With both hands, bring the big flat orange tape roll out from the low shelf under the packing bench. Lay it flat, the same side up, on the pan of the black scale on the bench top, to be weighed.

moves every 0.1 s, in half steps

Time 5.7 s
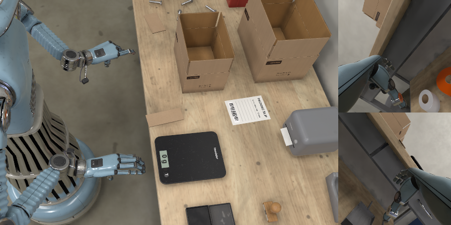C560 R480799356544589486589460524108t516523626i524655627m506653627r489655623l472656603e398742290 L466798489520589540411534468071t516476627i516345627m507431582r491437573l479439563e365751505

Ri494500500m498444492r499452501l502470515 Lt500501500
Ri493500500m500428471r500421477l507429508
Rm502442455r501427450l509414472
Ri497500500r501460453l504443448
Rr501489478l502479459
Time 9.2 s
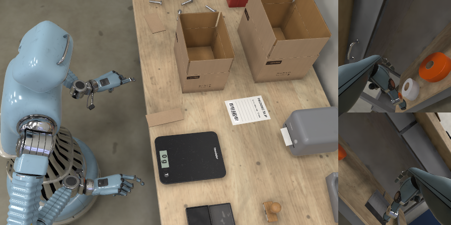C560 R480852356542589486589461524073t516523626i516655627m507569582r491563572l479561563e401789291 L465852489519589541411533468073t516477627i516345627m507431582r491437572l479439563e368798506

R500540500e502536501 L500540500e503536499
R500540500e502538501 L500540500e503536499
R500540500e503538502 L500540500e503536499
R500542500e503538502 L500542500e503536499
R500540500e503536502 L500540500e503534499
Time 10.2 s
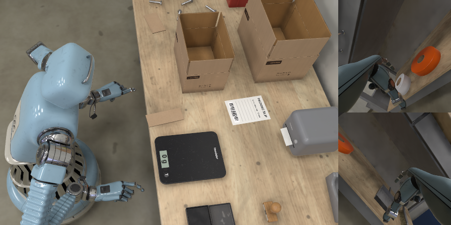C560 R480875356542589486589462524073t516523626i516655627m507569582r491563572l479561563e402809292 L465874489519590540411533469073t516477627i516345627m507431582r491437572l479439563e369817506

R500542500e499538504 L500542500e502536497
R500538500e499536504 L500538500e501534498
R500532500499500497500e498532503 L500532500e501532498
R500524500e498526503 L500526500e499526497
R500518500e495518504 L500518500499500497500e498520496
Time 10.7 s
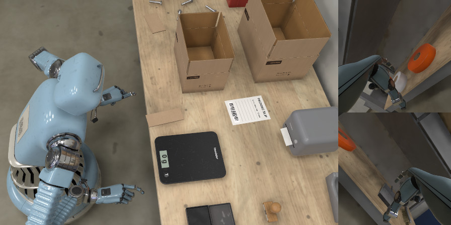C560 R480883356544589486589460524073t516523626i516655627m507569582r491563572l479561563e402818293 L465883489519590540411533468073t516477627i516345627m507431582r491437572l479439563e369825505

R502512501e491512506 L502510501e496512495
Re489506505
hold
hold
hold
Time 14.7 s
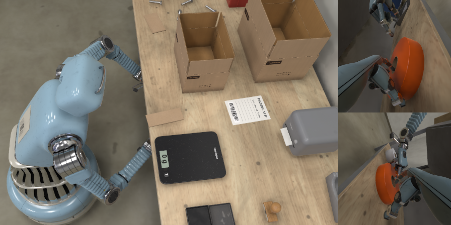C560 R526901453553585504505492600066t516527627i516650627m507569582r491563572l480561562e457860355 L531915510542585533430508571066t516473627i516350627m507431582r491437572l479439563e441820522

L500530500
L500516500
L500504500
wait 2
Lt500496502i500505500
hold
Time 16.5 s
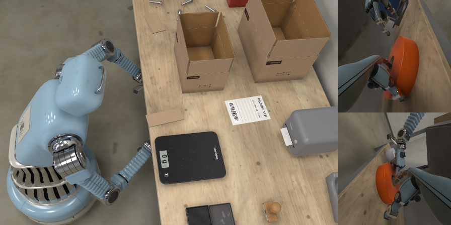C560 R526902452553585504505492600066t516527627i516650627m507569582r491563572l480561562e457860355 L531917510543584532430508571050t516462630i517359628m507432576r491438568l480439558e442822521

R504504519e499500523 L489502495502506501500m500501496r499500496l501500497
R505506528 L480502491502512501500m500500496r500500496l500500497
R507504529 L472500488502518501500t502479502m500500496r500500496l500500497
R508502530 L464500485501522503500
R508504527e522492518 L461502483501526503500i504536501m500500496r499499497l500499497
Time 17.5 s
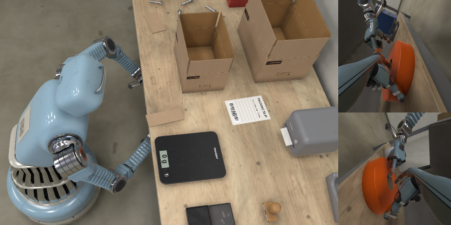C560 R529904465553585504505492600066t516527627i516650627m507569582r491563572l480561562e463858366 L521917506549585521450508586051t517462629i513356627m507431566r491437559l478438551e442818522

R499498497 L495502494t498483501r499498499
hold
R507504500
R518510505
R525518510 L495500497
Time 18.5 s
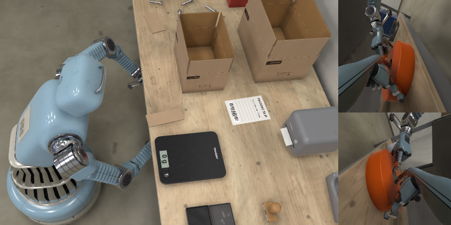C560 R535914467553585504505492600066t516527627i516650627m507569582r491563572l480561562e470854370 L521917505549585521450508586052t516463629i513357627m507431566r490435558l479438551e442819522

R498520499
hold
hold
R501500498 L496500495
hold
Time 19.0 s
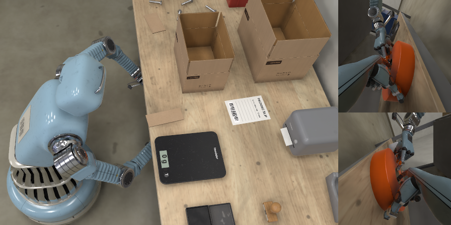C560 R535917467553585504505492600066t516527627i516650627m507569581r491563572l480561562e471853371 L521917505549585521449508586053t516463628i513356627m507431566r490435558l479438551e442819522

hold
Rt500504502i500495500
hold
Rt500503501i500495500 Lt497482501i506537501
Rt500503501i500495500
Rt500506499i500495500
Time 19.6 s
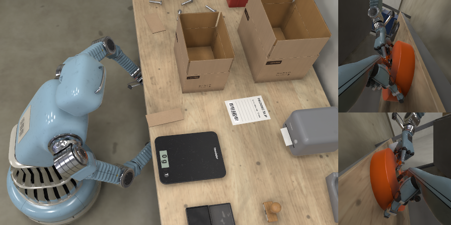C560 R535917467553585504505492600059t516531628i516644627m507569581r491563572l480561562e471853371 L521917505549585521449509586052t515463628i514356627m507431566r490435558l479438551e442819522

Ri500501500
Rt500503498i500502500
hold
Rt500505502i500492502r500500499
Rt500512504i500478503m500499496r500500497l500500497
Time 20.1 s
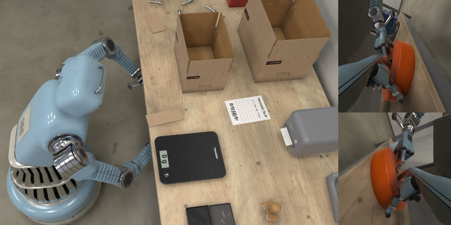C560 R535917466553585504505492600059t516532627i516646627m507569581r491563572l480561562e471853370 L521917505549585520449509586052t515463628i515357627m507431566r490435558l479438551e442819522

Rt500521503i501466502r500499496l501500496
Rt501521501i502466501m500499496r500500496
R500492500501502498500t501520501i502467501m500499496r499500496l501500497 L496494495503506499500
R497480501501502496500m500499496r499500496l501500497 L493482493504506498500
R497464501500502493500i501466501m500499496r499500496l500500497 L490466490503506495500
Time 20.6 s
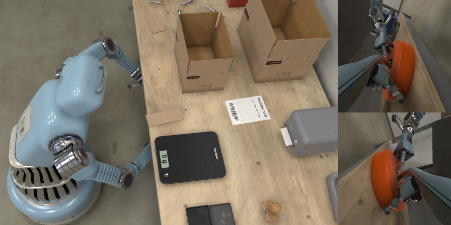C560 R534916466554584505504491600049t516539630i518642628m507567574r491562566l479561557e471854368 L520916505550584520450509586052t515463628i516356627m507431566r490435558l479438551e441818523

R497448501501504491500m500500496r500500496l500500497 L488450489505506493500
R500444500501504491500m500500496r500500496l500500497 L488448489505506493500e485456521
R503446499503504492500 L491452489503506492500e489462516
R504458501503506492500m500500497r500501497l500501497 L491464489
L493478493
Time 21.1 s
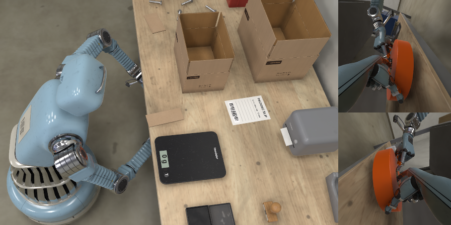C560 R532907465558581506503491600048t516540630i520641628m507567569r491562561l479562553e465857366 L519907505554581523450509586052t514463628i517357627m507431566r490435558l479438551e437810527

Rm500501497
R508484503t501517500i498467500r499502499
hold
R502482494502506497500 L491486484
R493482478502510497500t501519501i498467500r499502499 L486486468499510497500
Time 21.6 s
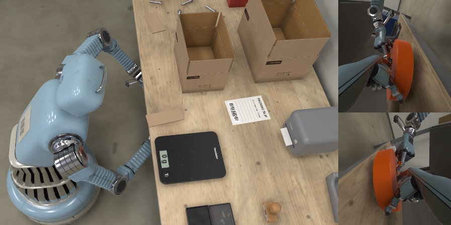C560 R531907464558581505503492600051t516537629i519641628m507568566r490564559l478562551e464858365 L518907503554582522451509587052t514463628i517357627m507431566r490435558l479438551e437810527

R481480458502514497500 L478484451501514496500
R467480438502518497500 L471484434501516496500
R458478427502520497500 L464482422499518497500t500481502i502536501
R454476419502522497500 L459480416499520497500
R452476418503520495500 L455478413499520497500
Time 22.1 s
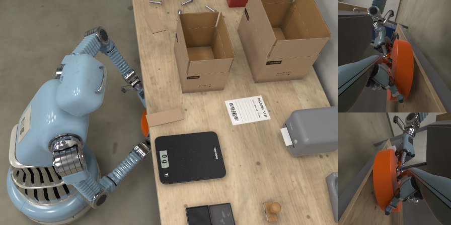C560 R519905444557582499515491599050t517538629i519641628m507568566r490565558l478562551e444863353 L511905485556581515462509592050t514461629i518358628m507431566r490435558l479438551e434809528

R451476415503520495500 L455478413499518497500
R450474417501520496500 L453478414499518497500
R449472416501520496500t502519501 L450476414498516496500e486500503
R449472416501518496500 L448474413498516496500
R449472416501518496500e395474466 L446474412499514497500
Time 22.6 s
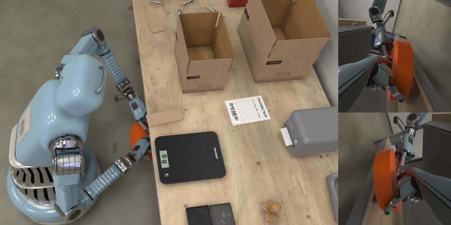C560 R503902422557582492525491596050t517538629i519641628m507568566r490565558l478562551e419861338 L499902463558581509473509596050t514461630i518358628m507431566r490435558l479438551e430811529

R447472418501518496500e396466467 L445474414499514497500t501483500i501535500
R446472416502516497500e401456463 L443472414499514497500
R446472416501516496500e404448463 L443472414499512497500
R445470418501516496500e407442462 L440472415498512496500
R444470420501516496500 L440470415497512498500
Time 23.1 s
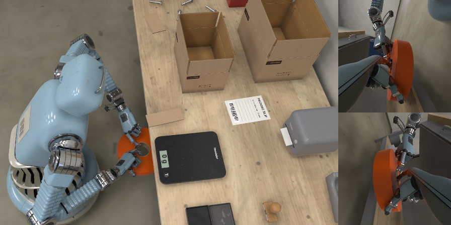C560 R486898399556582488533491594050t517538629i519641628m507568566r490565558l478562551e397848322 L485898441558581504481509598053t515464628i517358628m507431566r490435558l479438551e416821525

R444470420501514496500 L440470415497510498500
R444468420501514496500 L439468416498510496500
R444468420501514496500 L438468418498508496500
R441468420501512496500 L435468419499508497500
R441468420501512496500 L435468419499508497500
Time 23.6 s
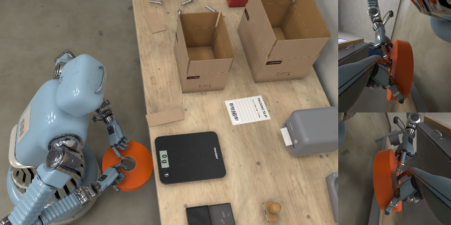C560 R468892378555582485538491592050t517538629i519641628m507568566r490565558l478562551e382824307 L470893419558581501487508599053t515464628i518358628m507431566r490435558l479438551e396836512

R445468425501512496500t503519501i498468500 L439468424
R452470433501512496500 L444470433497506498500t502481501i501535500
R460474446 L453474445
R473478462 L465478459
R487484476 L477480474498504499500
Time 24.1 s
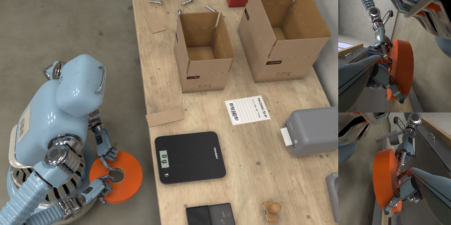C560 R456888363555582483540492591050t518538629i520641628m507568566r490565558l478562551e377802300 L459889404558581499489509599053t516464628i518357628m507431566r490435558l479438551e383843498

R497486491
hold
R507490500 L494488498
hold
R506488502 L494486498
R506480502502508494500e479498517 L496478499498502496500e502486511
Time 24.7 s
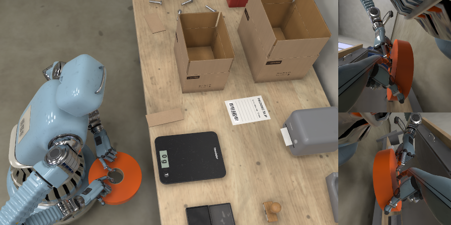C560 R455888362555582483541492591050t519538629i520641628m507568566r490565558l478562551e377800300 L458888404558581499490508599053t517464628i518357628m507431566r490435558l479438551e382844497

R507470500e473492518 L496468499e509476516
R507460500e470484516 L496458499e512466518
R507452500e471478514 L494452498e510460517
R507442500e469472513 L494442498498502496500e510456517
R506436502e468466512 L494434498e510454517
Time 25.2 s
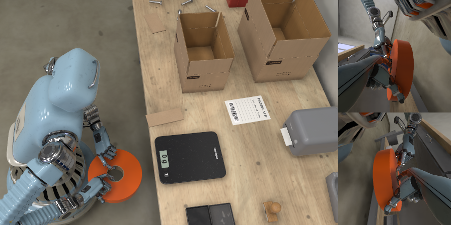C560 R456879362556581483541491591050t519538629i520642628m507568566r490565558l478562551e374794300 L459879404559581499490508599053t517464628i517357628m507431566r490435558l479438551e385836500

R506438502503508495500e469470513 L494436498497502498500e509454516
R506446502e472474512 L494444498e506454512
R507450500e472478512 L494448498e505454511
R507448500e472476512 L494446498e505454511
R506446502e473476511 L494446498e505454511
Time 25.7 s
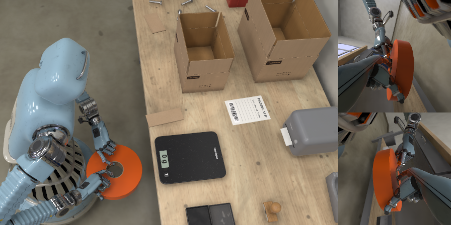C560 R456866362557580483541490591050t518538629i520642628m507568566r490565558l478562551e371785298 L459866404559580499490508599053t517464628i517357628m507431566r490435558l479438551e387825501

R506446502e473474511 L494446498497502498500e506452512
R506448502e475476512 L492448497e505452511
R504448501e475476512 L492448497e503452509
R506446502e475476512 L494446498e505452511
R506448502e475478512 L494446498e505452511
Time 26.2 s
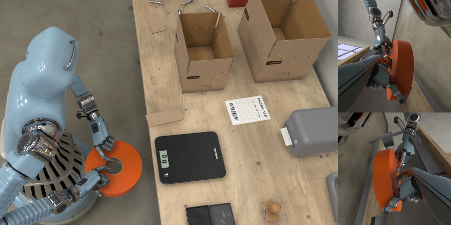C560 R456854362557580483541491591050t518538629i520642628m507568566r490565558l478562551e369777297 L459855404560580499490508599053t517464628i517357628m507431566r490435558l479438551e389813503

R506450502e476478510 L492448497e503452509
R504448501e476476510 L492448497e503452509
R504450501e478478511 L492450497e503452509
R506452502e478480511 L492450497e502452508
R506450502e478478511 L492448497e503450507
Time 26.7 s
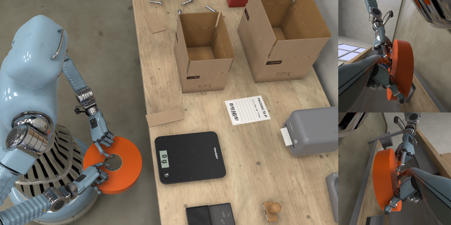C560 R456843362557581483541491591050t518538629i520642628m507568566r490565558l478562551e367769295 L459844404560580499490508599053t517464628i517357628m507431566r490435558l479438551e390801504

R503448502e478476511 L491446499e503448509
R503448502501508498500e478476511 L491446499e503448509
R506448502t503519501i497467500e478476511 L492448497e504450508
R506448502e480476511 L492448497496502499500e506448509
R506454502e480480511 L492454497t502480502i500535500e504450508
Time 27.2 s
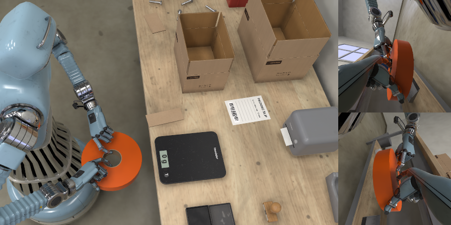C560 R455832362556581483541491591051t519538629i520642628m507568566r490565558l478562551e367760294 L459833404559581499490508599054t517464628i517357628m507431566r490435558l479438551e392788505

R506462502e481484514 L492462497e504452505
R504474501e481494516 L492472497e504464505
Re480504518 L492482497497502501500
R506490502501508498500
L494486498
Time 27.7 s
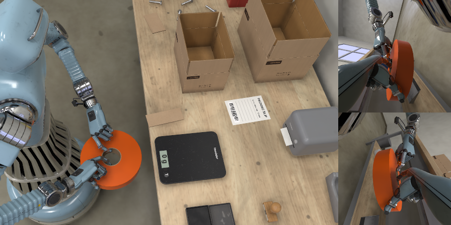C560 R455829362556581483541492591051t519538629i519642628m507568566r490565558l478562551e367756293 L458829404558581499491508599052t517463629i516357627m507431566r490435558l479438551e394781505

hold
hold
R506488502
R506482502 L494480498495500497500
R506474502e475500519 L494472498e495482504
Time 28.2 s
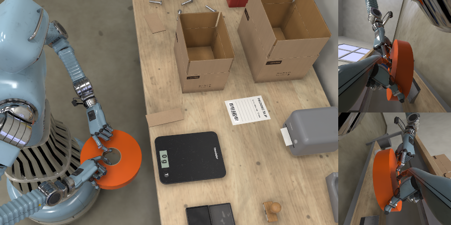C560 R455827362555581483540492591051t519538629i519642628m507568566r490565558l478562551e368755293 L458828404558581499491508599052t517463629i516357627m507431566r490435558l479438551e394781505

R506464502e475492519 L494462498e498468503
R506456502503508495500e476484517 L495452497e498458503
R506448502e476478513 L495446497e498454503
R506440502e478472511 L494438498e497450505
R506436502e476470510 L492434497e498448506
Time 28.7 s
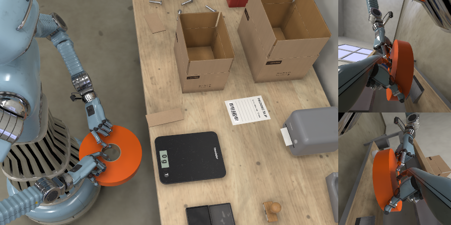C560 R455816362556581483540491591050t519538629i519642628m507568566r490565558l478562551e367748292 L459817404559581499491508599052t517463629i516357627m507431566r490435558l479438551e395771506

R506440502e478472511 L492436497t500481501e497450505
R504446501e478474511 L492442497e495452504
R504448501e478476514 L493446495e496454502
R506450502e478478514 L493448495e496454502
R506450502e478478514 L494448498e496452502
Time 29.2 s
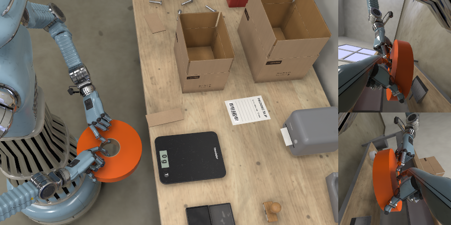C560 R455804362556581483540491591051t519538629i519642628m507568566r490565558l478562551e366737291 L459805404559581499490508599053t517463628i516357627m507431566r490435558l479438551e395758506

R506448502e479476512 L492444497e495452504
R506448502e479476512 L492446497e496452502
R504448501e479476512 L492446497e496452502
R506450502e479476512 L492448497e496454502
R506452502e481478514 L492450497e496454502
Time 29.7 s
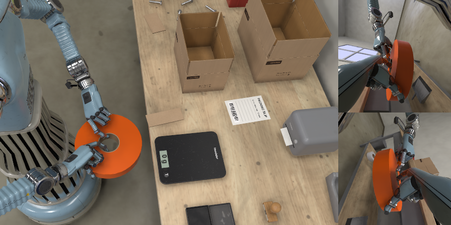C560 R455793362556581483540491591051t519538629i519642628m507568566r490565558l478562551e366727290 L458794404559581499490508599053t517463628i516357627m507431566r490435558l479438551e396745506

R506450502e480478515 L492448497e496454502
R506448502e478476514 L492446497e496454502
R503448502e479476512 L492446497e496454502
R504452501e480478515 L492450497e496456502
R506450502e481478514 L492448497e496456502
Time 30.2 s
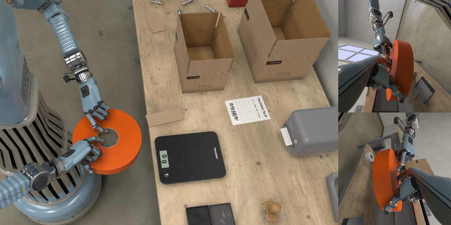C560 R455781362556581483540491591051t519538629i519642628m507568566r490565558l478562551e367715289 L458782404559581499490508599053t516463628i516357627m507431566r490435558l479438551e396731506

R506452502e481478514 L492450497e494456501
R506450502e481476514 L492448497e496454502
R503450502e481476514 L492448497e496454502
R506450502e481476514 L492448497e496456502
R506454502e480478515 L492452497e494458501
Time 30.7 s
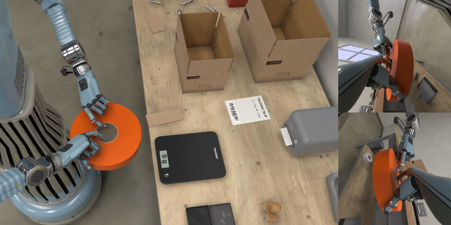C560 R455772362556581483540491591051t519538629i519642628m507568566r490565558l478562551e367706289 L458773404559581499490508599053t516463628i516357627m507431566r490435558l479438551e397721506

R506460502e480482518 L493458495e494458498
R506470502e480490518 L492466497e496468499
R505480503e481502516 Le496484502
hold
R506488502
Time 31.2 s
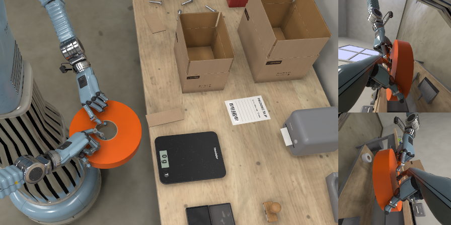C560 R455769362556581483540491591051t519538629i519642628m507568566r490565558l478562551e367701289 L458769404558581499490508599053t516463628i516357627m507431566r490435558l479438551e397715506

hold
hold
R505470489 L491468484497500498500
R507452473502506497500 L489450470497498498500
R510434458502502497500 L487430455497494498500
R514422449502500497500 L489418446497492498500
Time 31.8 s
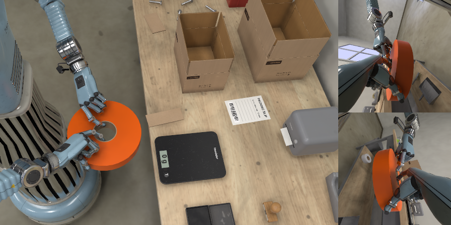C560 R455761357556581484538491592050t519538629i519642628m507568566r490565558l478562551e369692284 L458762399558581501488508599052t516463628i516357627m507431566r490435558l479438551e397718503

R524412444501498496500 L498408440495492497500
R536412447501498496500 L510408444495490497500
R562424460502500497500 L535420453497492498500
R585442471502502497500 L561438464497494498500
R602460483501502496500 L583456475495496497500
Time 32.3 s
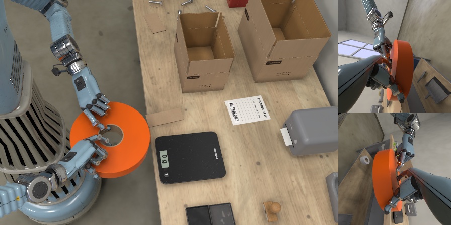C560 R467744344557582489531491595050t519538629i519642628m507568566r490565558l478562551e384665276 L466744386558581506480507598053t516463628i516357627m507431566r490435558l479438551e409724489

R608470492 L590468482495498497500
R605478495503506495500 L588474488495498497500
R603480498 L584476490
R603482498502506497500e565522511 L584480490498498496500e530484492
R605484499502504497500 L584482490e544476475
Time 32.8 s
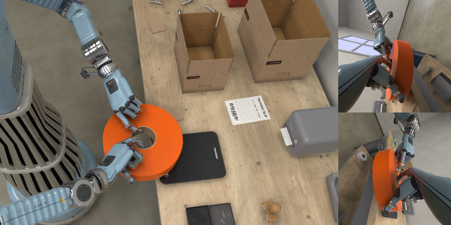C560 R494741341557582491528491596050t519538629i519642628m507568566r490565558l478562551e407663278 L492742383558581507477508597053t516463628i516357627m507431566r490435558l479438551e426716483

R605486499 L584484490497496498500t499481501i502534500e550468476
R610484498501504496500 L589484491495496497500
R612482500501504496500 L590482489495496497500
R612482500503504495500 L590482489496496495500
R605482499503504495500 L583482489496498495500
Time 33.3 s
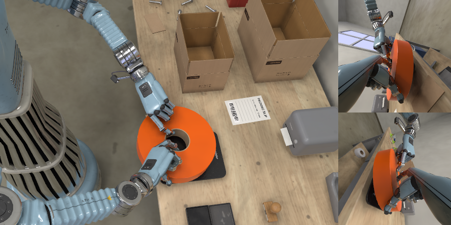C560 R522741340557582493523491597050t519538629i519641628m507568566r490565558l478562551e428668286 L518742382557582510473508596053t515463628i516357627m507431566r490435558l479438551e440706475

R598482499 L574484491496498495500
R578482500502506497500 L557482491496498495500
R558482501 L537482492
R535480502 L517482493498500496500t502480502i502534501
hold
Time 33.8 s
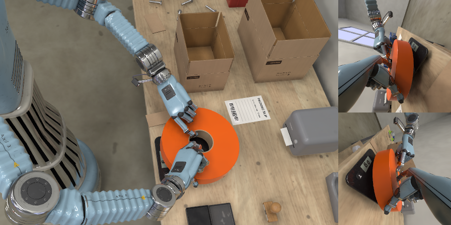C560 R539741340557582495521492597050t519538629i519641628m507568566r490565558l478562551e442673295 L534742382557581512470508595052t515463628i516357627m507431566r490435558l479438551e447699467

R508482503
hold
hold
R510490500 L495490489497502498500
R513502495 L497502486
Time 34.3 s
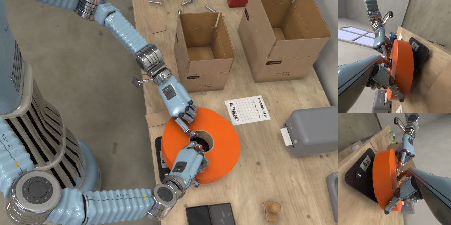C560 R539742340557582495521492597050t519538629i519641628m507568566r490565558l478562551e442674295 L534742381557581511470508595051t516461629i517357627m507431566r490435558l479438551e447699466

R513510495503510499500 L497510486497502501500
R513510499502510501500 L496510488496502502500
R512506501502510501500 L496506492496502502500
R508504503503510502500i498468500 L493504493498502503500
R506506502501510503500 L493504493499502504500
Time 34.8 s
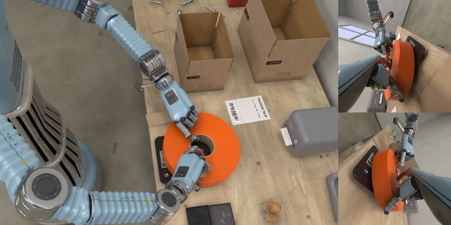C560 R540747338555583496521492597051t519538629i518642628m507568566r490565558l478562551e445678299 L535748380554583510469508595051t516461629i516357627m507431566r490435558l479438551e448698463

R508508503501510503500 L493504493499502504500
R508504503 L495502494
R508502503498510503500
hold
hold
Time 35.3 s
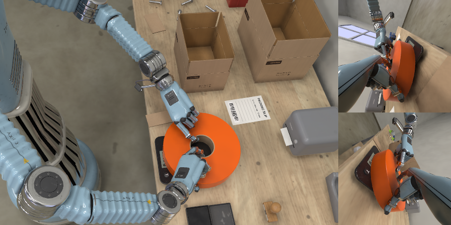C560 R540748338554584496521491597051t519538629i517642627m507568566r490565558l478562551e446679300 L535749380554584509470509595051t516461629i515357627m507431566r490435558l479438551e449698462

Rt502514501i499477502 Lt500488501i502524502
Rt501504501i500493502 Lt500497501i501507502
Rt500500501i500501500 Lt500500501i500499500l500500501
Rt500498499i500503500 Lt500503498i500496500l500500501
Rt500495498i499506500m500500501r500500501l500500501 L495498497t500507498i500493500m500500501r500500501
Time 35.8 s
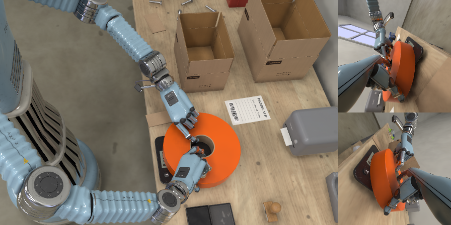C560 R541749338553584495523491597054t519536629i518645627m507568566r490565558l478562551e446679299 L535749379553584509470508595053t516463630i514355627m507431566r490435558l478438552e449698462

Rt499489497i499508501m500500507r500501504l500500503 Lt500511497i501493500m500500507r500499504l502502504
R501500503t498488497m500499510r500498508l502498507 Lt501512497i502495500m500500508r500502508l501501504
Rt497486496i499501500m500500510r501496507l501499504 Lt501509497i502499500m500499508r501504507l502502505
Rt498497499m500501508r500499507l502498505 Lt500501499i501501500m500499507r500501507l502502504
Rt500504501r500500506l501499504 Lt500497501m500500507r500500506l502501504
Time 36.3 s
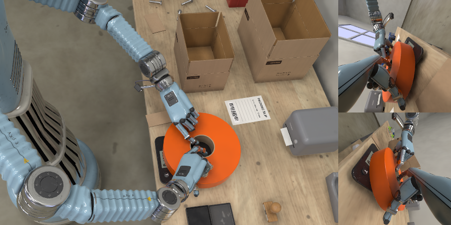C560 R541749339553585493525492596073t516520625i516651627m507568578r491562567l479560558e446678299 L534749379553584510470508595071t516477625i516349627m507431576r491438567l479441558e449698462

Rt500506502m500501503r500502504 Ll501500502
Rr500501503l501500502 Li500501500m500500503l501499502
Rt500502499l501501502 Lt500500499
Ll500499501
Rt500501500 Lt500499500r500500501l500499501
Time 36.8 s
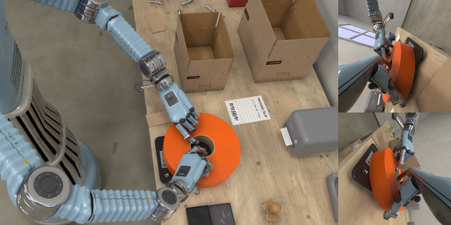C560 R541749339553585493525492596066t516528626i516651627m507569581r491563572l480560563e445678299 L534749379553584510470508595066t516473627i516350627m507431581r491437571l480440562e449698462

R500498500
hold
L499498502i501500501
hold
R499496502
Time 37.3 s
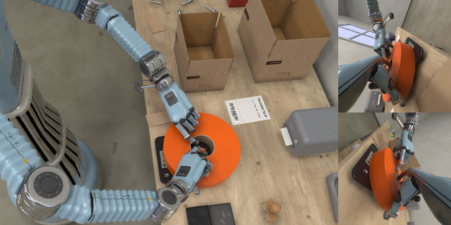C560 R541749339553585493525492596066t516527626i516651627m507569581r491563572l480561563e445678299 L534749379553584510470508595066t516472627i516349628m507431581r491437572l479439562e449698462

R499494502 L499494502
R498484499 L499484502i500501500
R498472499 L500472500
R499460502 L500460500
R496454502 L494454501
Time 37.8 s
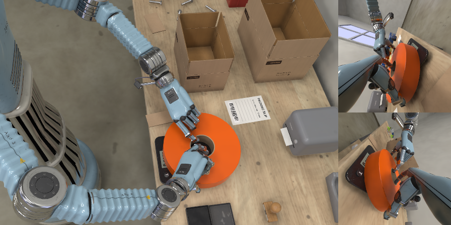C560 R541743338553585493525492596066t516527626i516651627m507569581r491563572l480561563e445674297 L534743379553584510470508595065t516472627i517350628m507431581r491437572l479439562e449696464

R482452497 L481450504i500499500
R464452492 L464452507
R437460488 L437460510
R416468484 L416468513
R408470482 L407470516
